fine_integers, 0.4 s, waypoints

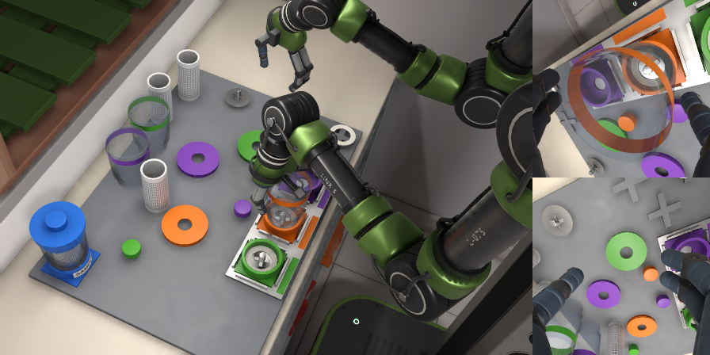R 523 -222 1019, 0 0 -100, -96 29 0, 72, tips 0 -45 145, 12 44 146, -12 44 147. L 401 1 943, -22 -35 -91, 49 77 -42, 114, tips 0 66 146, 12 -64 147, -12 -65 147. Base. Camera 233 692 1918, 18 -57 -80, -91 -41 9
52272,-22183,101911,-18693,25220,-24,7214,0,-4488,14534,1152,4445,14645,-1152,4428,14654,40129,61,94337,-8320,-28434,6216,11361,0,6636,14579,1152,-6416,14706,-1151,-6453,14707,0,0,0

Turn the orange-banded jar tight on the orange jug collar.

52233,-22147,101928,-18692,25220,-27,7242,0,-4472,14532,1152,4468,14645,-1151,4479,14653,39925,107,93767,6440,-30707,8230,11358,0,6630,14610,1152,-6448,14697,-1151,-6490,14698,0,-7,-2
